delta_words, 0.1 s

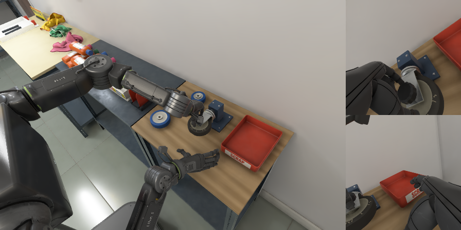R -3 645 380, 17 54 82, 99 -7 -16, 81, tips 12 -31 89, 18 110 90, 3 111 91, -11 111 88, -26 105 69. L 8 618 504, 1 100 0, -52 1 -86, 32, tips 13 -8 105, 13 -70 105, 5 -36 62, -9 -33 53, -18 -33 47. Base. Camera 741, -11 75 65, 99 15 0

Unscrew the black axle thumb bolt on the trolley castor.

R right 0t500500500i500499500m500499500r500500500l500499500 L left 21 near 3 cw 5 close 1t500500500i500500500m500500500r500500501l500500501 B500500500
